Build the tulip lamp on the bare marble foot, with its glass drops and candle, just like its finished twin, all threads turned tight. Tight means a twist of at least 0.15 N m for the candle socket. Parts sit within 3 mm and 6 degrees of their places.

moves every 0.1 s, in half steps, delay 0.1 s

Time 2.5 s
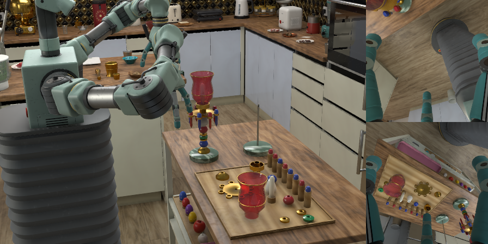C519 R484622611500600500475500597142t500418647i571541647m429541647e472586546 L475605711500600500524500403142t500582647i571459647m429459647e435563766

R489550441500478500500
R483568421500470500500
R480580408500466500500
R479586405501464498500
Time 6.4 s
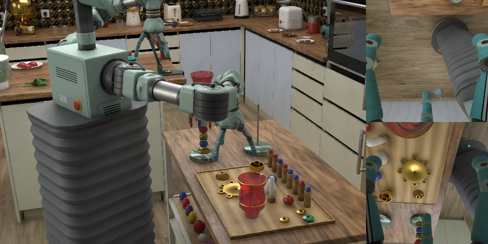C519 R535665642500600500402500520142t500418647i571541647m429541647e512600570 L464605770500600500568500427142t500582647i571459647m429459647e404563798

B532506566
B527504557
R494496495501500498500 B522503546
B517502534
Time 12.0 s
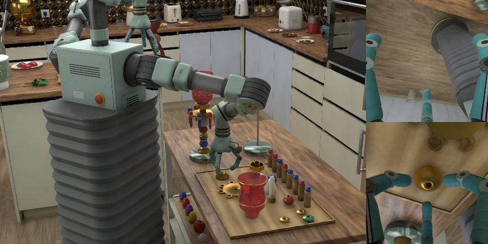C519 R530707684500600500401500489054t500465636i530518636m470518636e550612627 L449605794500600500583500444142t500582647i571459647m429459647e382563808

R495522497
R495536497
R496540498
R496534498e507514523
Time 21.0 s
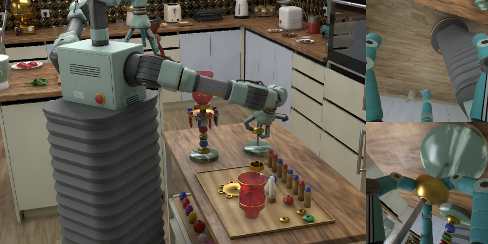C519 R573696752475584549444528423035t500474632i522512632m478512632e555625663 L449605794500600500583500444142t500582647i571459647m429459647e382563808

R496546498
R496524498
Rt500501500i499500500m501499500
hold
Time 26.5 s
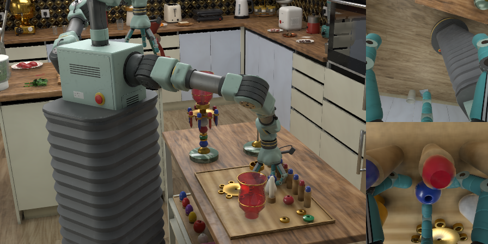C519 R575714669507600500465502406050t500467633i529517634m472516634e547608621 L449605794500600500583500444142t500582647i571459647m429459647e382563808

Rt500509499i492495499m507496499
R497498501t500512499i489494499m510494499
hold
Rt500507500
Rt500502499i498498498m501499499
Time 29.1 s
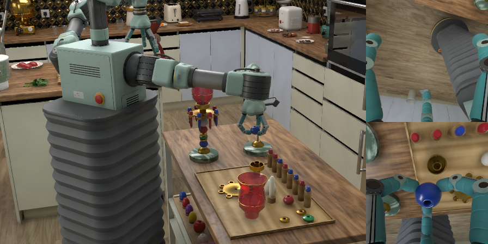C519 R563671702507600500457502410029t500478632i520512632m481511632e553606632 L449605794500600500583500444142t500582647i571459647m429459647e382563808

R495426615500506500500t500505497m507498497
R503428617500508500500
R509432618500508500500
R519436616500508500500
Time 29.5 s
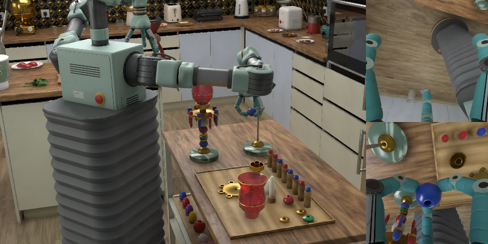C519 R563661720506600499454502411029t500479632i520512632m481512632e557606647 L449605794500600500583500444142t500582647i571459647m429459647e382563808

R528440616500506500500
R538448614501506498500
R543458608501506498500
R540478586501506498500
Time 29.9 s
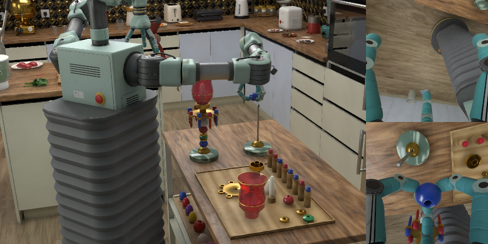C519 R568652739506600499450502413029t500479632i520512632m481512632e558603668 L449605794500600500583500444142t500582647i571459647m429459647e382563808

R532496562
R519516534
R507526512
R500522500
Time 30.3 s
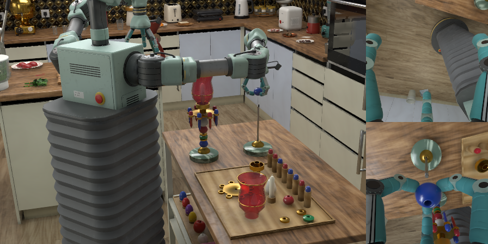C519 R574652750506600499448502414029t500479632i520512632m481512632e557601681 L449605794500600500583500444142t500582647i571459647m429459647e382563808

hold
hold
R496498500
hold
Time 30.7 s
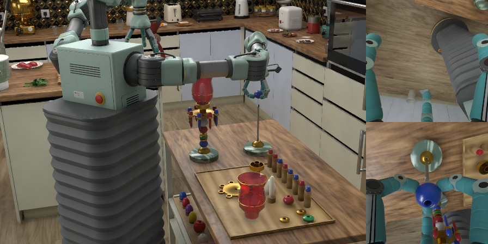C519 R574654750506600499449502414029t500479632i520512632m481512632e557603681 L449605794500600500583500444142t500582647i571459647m429459647e382563808

hold
R498500499502500505500
R498504499506500512500
R498512499509500522500
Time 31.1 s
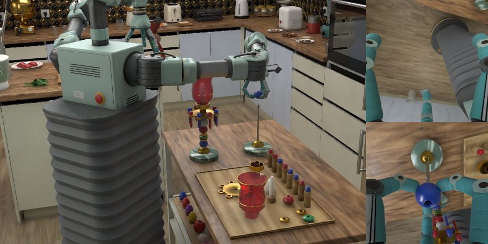C519 R574655750505600499449502414029t500479632i520512632m481512632e557603681 L449605794500600500583500444142t500582647i571459647m429459647e382563808

R498516499513500528500
R498518499512500530500
R498516499510500525500
R497516501507500517500
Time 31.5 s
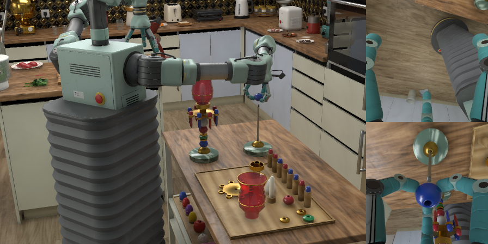C519 R574658751489599506448499414029t500479632i520512632m481512632e557606680 L449605794500600500583500444142t500582647i571459647m429459647e382563808

R496518500
R496520500
R496524500
R496528498
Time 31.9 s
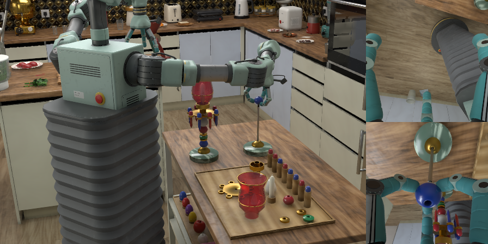C519 R574661751484598508448499414029t500479632i520512632m481512632e557609680 L449605794500600500583500444142t500582647i571459647m429459647e382563808

R496532498
R496522498
R496510500
hold
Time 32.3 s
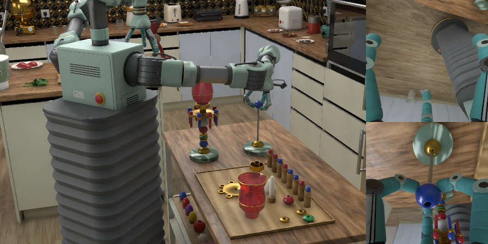C519 R574666751484598508448499414029t500479631i520512632m481512632e556611680 L449605794500600500583500444142t500582647i571459647m429459647e382563808

hold
R496504500505500503500i494497498m505497497
R496512500513500506500t500503499i495497499m504497498
R495524502523500513500t500502499i496498499m503498498
R495532502530500517500
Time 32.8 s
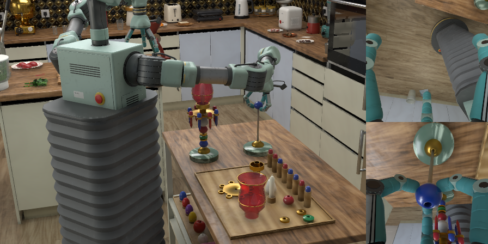C519 R574667751483598511448500414029t500479631i520512632m481512632e556613679 L449605794500600500583500444142t500582647i571459647m429459647e382563808

R496536505537500520500t500501500m502498499
R496538503539500521500m502499499
R497534501537502520500i498498499m502499500
R497534501532500518500t500501500
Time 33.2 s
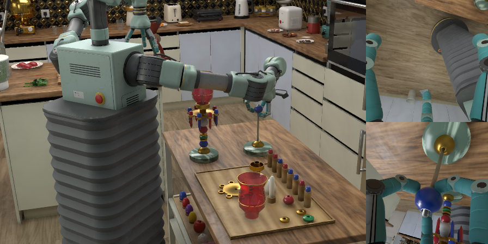C519 R573673752472592528448511415025t500480631i518511631m482511631e556620673 L449605794500600500583500444142t500582647i571459647m429459647e382563808

R496544500522500510500t500501500
R495562502513500506500
R495580502
R494590504
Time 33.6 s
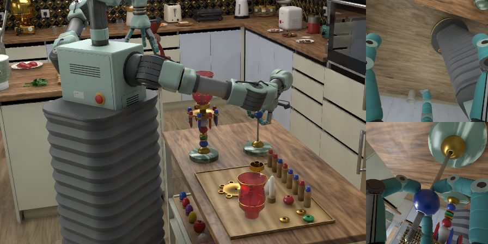C519 R573681752466584542447519418025t500481631i518510631m482511632e554627669 L449605794500600500583500444142t500582647i571459647m429459647e382563808

R494592504
R495586502m502499498
R495566502
R495546502
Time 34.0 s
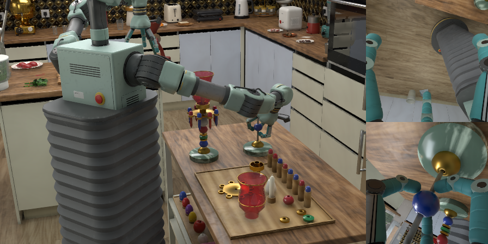C519 R573696752465584542446519418025t500481631i518510630m482511632e551634672 L449605794500600500583500444142t500582647i571459647m429459647e382563808

R495524502
hold
Ri499500501
hold
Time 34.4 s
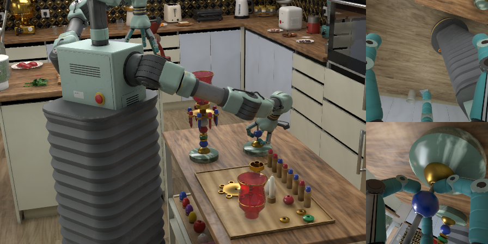C519 R573702753465584542446519418024t500481631i517510630m481511632e550637674 L449605794500600500583500444142t500582647i571459647m429459647e382563808

hold
hold
R496500500t500499500m502499499
Rt500496501i504502502m499501500
R497498496t500491501i508505502m495503500
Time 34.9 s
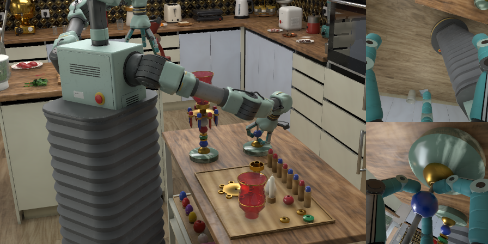C519 R573702753465584542446519418024t500481631i516509630m481511632e550637674 L449605794500600500583500444142t500582647i571459647m429459647e382563808

R500496491t500490502i510506503m493504501
R504490482t500493500i510506503m493504500
R511482472i509505503m495503500
R520464459i504502501m498501500
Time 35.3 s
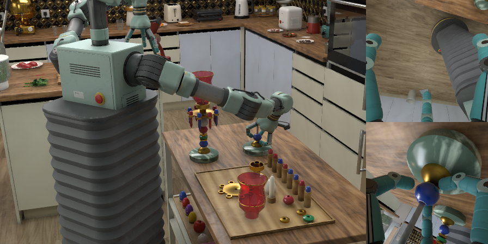C519 R574702751465584542446519418043t500470633i525515632m474515633e550637673 L449605794500600500583500444142t500582647i571459647m429459647e382563808

R528448442t500499500i500501500
R535438424498496495500i499499500m501499500
R540438408496492489500
R541446393495486487500i499499500
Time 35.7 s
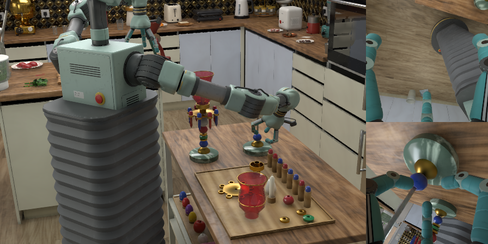C519 R579694741466584542447520417046t500469632i527516633m473516633e552632666 L449605794500600500583500444142t500582647i571459647m429459647e382563808

R540454381494484484500
R536462375494484484500
R532468371494484484500
R526474368494484486500
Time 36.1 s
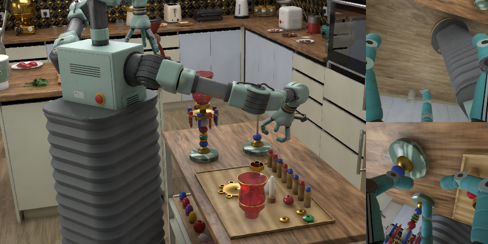C519 R586687722471588536457522412045t500469632i527515633m474515633e554624652 L449605794500600500583500444142t500582647i571459647m429459647e382563808

R521478366494482486500
R517480364494482486500
R513482364494482486500
R508484364494484486500
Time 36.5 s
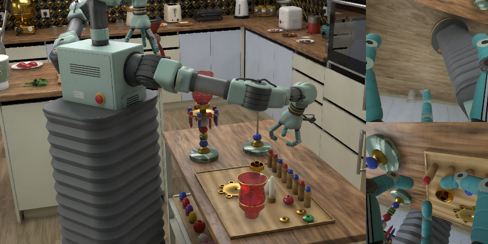C519 R591684699475592530468522408045t500469632i527515633m474515633e553617637 L449605794500600500583500444142t500582647i571459647m429459647e382563808

R502486363492484485500
R498490361492484485500
R494492361491482487500
R489496361493482488500
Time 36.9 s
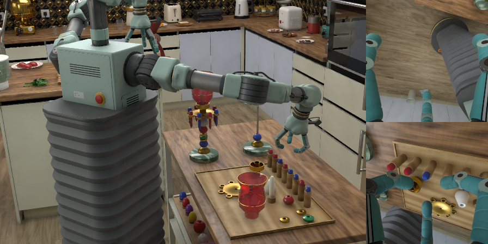C519 R592683675481595524478520404045t500469632i527515633m474515633e549607623 L449605794500600500583500444142t500582647i571459647m429459647e382563808

R486498364493482488500
R481500364491482487500
R477504364491482487500
R472508364491482487500
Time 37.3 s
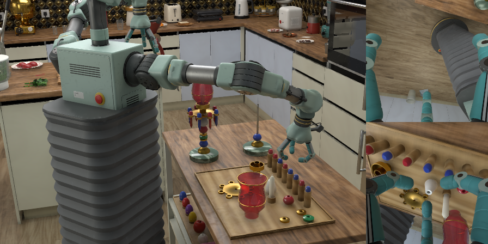C519 R590683652486597518490516402045t500469632i527515633m474515633e543595613 L449605794500600500583500444142t500582647i571459647m429459647e382563808

R468512364490482488500
R464516367490482488500
R461522370490482488500
R456532374490482488500
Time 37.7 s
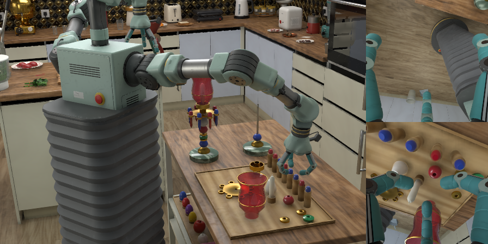C519 R585686629491599511502511401045t500469632i527515633m474515633e537585607 L449605794500600500583500444142t500582647i571459647m429459647e382563808

R452540379490482488500
R450554387489482490500
R452566401489482490500
R462578428491484491500
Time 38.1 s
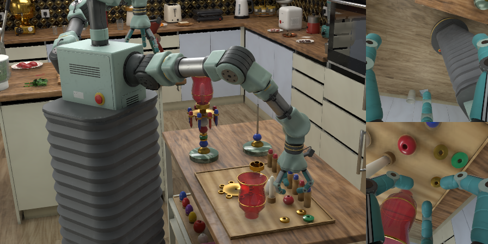C519 R578694609497600505513505401045t500469632i527515633m474515633e533582603 L449605794500600500583500444142t500582647i571459647m429459647e382563808

R474584454492488494500
R486574478495492496500
R494556490
R496530498
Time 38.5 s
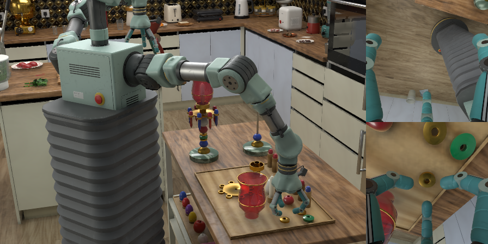C519 R574707601500600501520501402045t500469632i527515633m474515633e535589603 L449605794500600500583500444142t500582647i571459647m429459647e382563808

R497512501498500499500
hold
hold
hold
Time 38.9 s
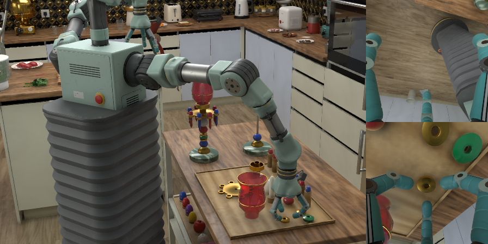C519 R574710601500600500520500402045t500469632i527515633m474515633e536592604 L449605794500600500583500444142t500582647i571459647m429459647e382563808

R497502501t500502500i496498500m504498500
R497508501t500503500
R497514501i496498500m504498500
R497514501t500502500i498499499m501499499
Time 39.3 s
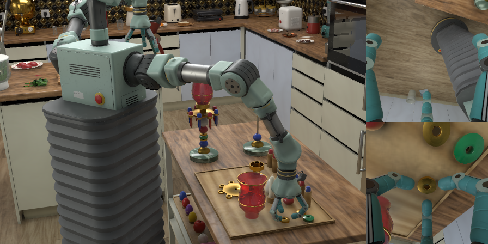C519 R574711601500600500520500402039t500471632i523513633m477514633e536592604 L449605794500600500583500444142t500582647i571459647m429459647e382563808

R496516498t500506498i494496497m506496497
R496518498t500501500i498499499m502499499
R498514499t500504499i494497498m506497498
Rt500499501i503502502m498502502
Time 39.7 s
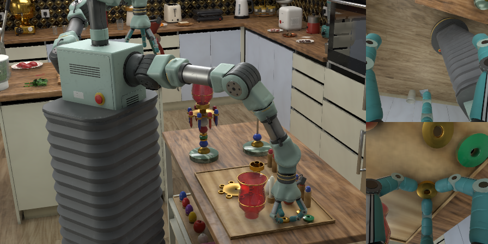C519 R574715601500600500520500402031t500475632i520511631m480511631e537595605 L449605794500600500583500444142t500582647i571459647m429459647e382563808

Rm497502502
Rm496502502
Rt500498502i503502502
Rt500504501i498499501m502499501
Rt500508501i494497501m506496501
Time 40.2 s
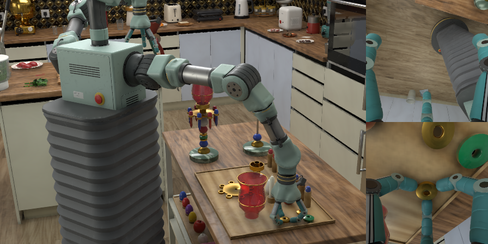C519 R574715601500600500520500402033t500475632i521512632m479512632e538596606 L449605794500600500583500444142t500582647i571459647m429459647e382563808

Rt500504498i496498498m504498498
Rt500505496i492495495m508495495
Rt500507495i490494493m510494493
hold
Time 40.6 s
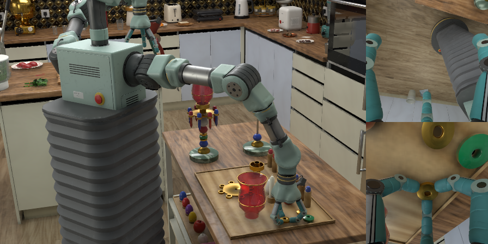C519 R574715601500600500520500402026t500479631i518510631m482510631e538596606 L449605794500600500583500444142t500582647i571459647m429459647e382563808

Rt500506497
Rm509496495
hold
hold
hold
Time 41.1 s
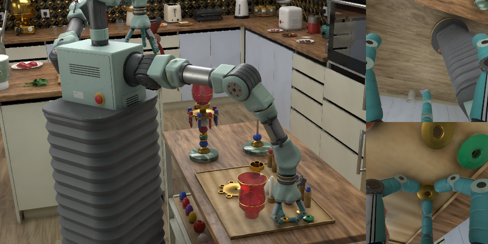C519 R574715601500600500520500402025t500480631i518510631m482510631e538596606 L449605794500600500583500444142t500582647i571459647m429459647e382563808

R496490500
R496478500
R498460499
R499444502e479466479
R509432513500504500500e479458483
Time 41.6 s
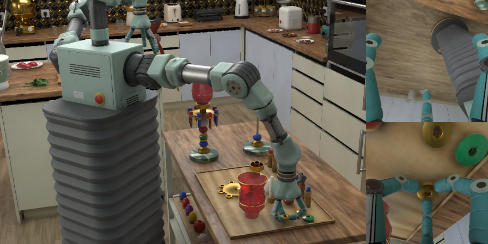C519 R574712601500600500520500402025t500480631i518510631m482510631e537593605 L449605794500600500583500444142t500582647i571459647m429459647e382563808

R522424528500506500500
R538414550500510500500
R547406567500512500500
R552402581500514500500
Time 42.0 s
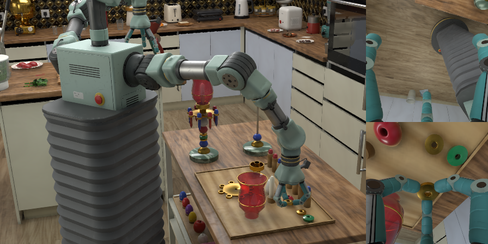C519 R578699606500600500516500401025t500480631i518510631m482510631e534586603 L449605794500600500583500444142t500582647i571459647m429459647e382563808

R552400585500514500500
R548402588500514500500
R547402592503516499500
R541404593503516499500
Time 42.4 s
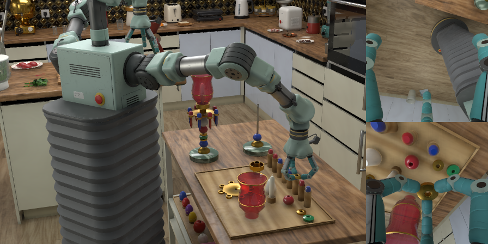C519 R588683621500600499508500400025t500480631i518510631m482510631e534580605 L449605794500600500583500444142t500582647i571459647m429459647e382563808

R540404597503516499500
R537406598500514500500
R533408602500514500500e526512528
R529410605500514500500
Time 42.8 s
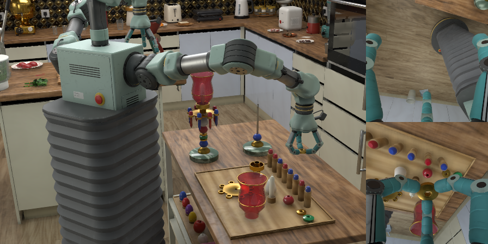C519 R596665639500600500498500400025t500480631i518510631m482510631e538577610 L449605794500600500583500444142t500582647i571459647m429459647e382563808

R525412605500514500500
R519422594500512500500
R513432584500510500500e530538535
R508440575501510498500e529530536
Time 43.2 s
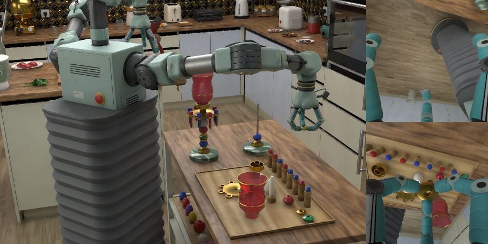C519 R600654654500600499491499400025t500480631i518510631m482510631e542580614 L449605794500600500583500444142t500582647i571459647m429459647e382563808

R505442571503510499500e526510542
R503444572503510499500e523474553
R500442578503510499500e520452563
R498438592501510498500
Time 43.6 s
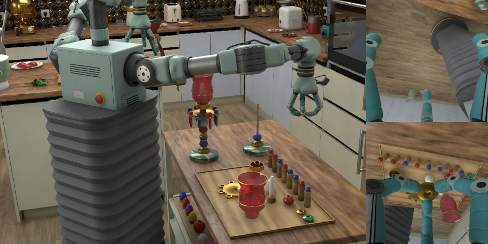C519 R602643668500600500484500401025t500480631i518510631m482510631e547579623 L449605794500600500583500444142t500582647i571459647m429459647e382563808

R494432608500512500500
R491430620500514500500
R484432625502514501500
R476438626503514499500
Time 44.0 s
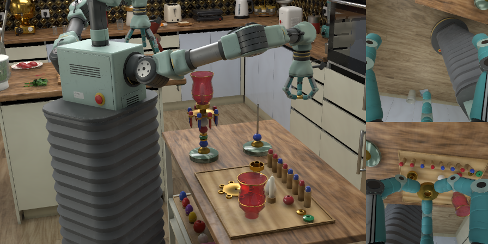C519 R601633687500600499477499403025t500480631i518510631m482511631e549567639 L449605794500600500583500444142t500582647i571459647m429459647e382563808

R473442625503514499500
R466450626501514498500
R460458627500514500500
R451470628500514500500e497480603
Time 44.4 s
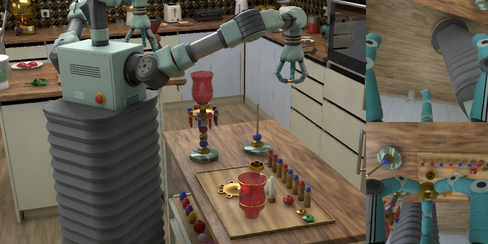C519 R597625706500600500470500405025t500480631i518510631m482511631e549561652 L449605794500600500583500444142t500582647i571459647m429459647e382563808

R447480628502514501500
R440496624503514499500
R435512620503514499500
R431536611501516498500
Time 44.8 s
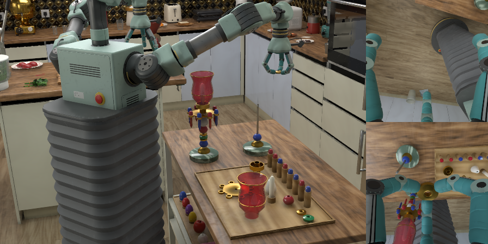C519 R589623728500600500462500407025t500480631i518510631m482511631e548558668 L449605794500600500583500444142t500582647i571459647m429459647e382563808

R431556602500516500500
R437582583500514500500
R446600565502514501500e511550559
R459610543502514501500e517560544
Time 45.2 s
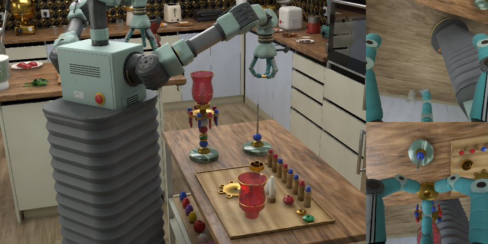C519 R578633745500600499454500411025t500480631i518510631m482511631e547559681 L449605794500600500583500444142t500582647i571459647m429459647e382563808

R474606525502512501500e517562533
R487586509501508498500
R495562502
R496534498
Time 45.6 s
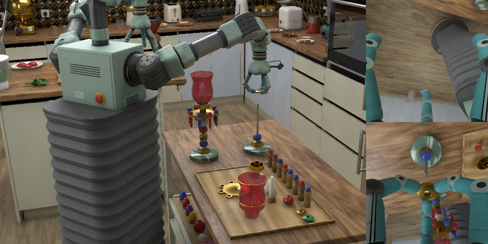C519 R574651750500600500449500414025t500480631i518510631m482511631e550568687 L449605794500600500583500444142t500582647i571459647m429459647e382563808

hold
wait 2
R496496498
hold
hold
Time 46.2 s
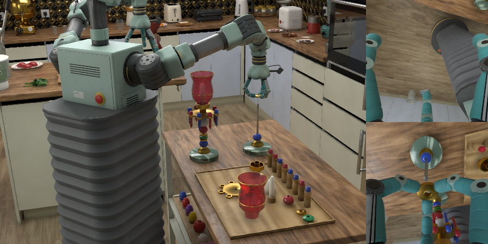C519 R574654750501600500448500414025t500480631i518510631m482511631e551570687 L449605794500600500583500444142t500582647i571459647m429459647e382563808

hold
R495496496
hold
hold
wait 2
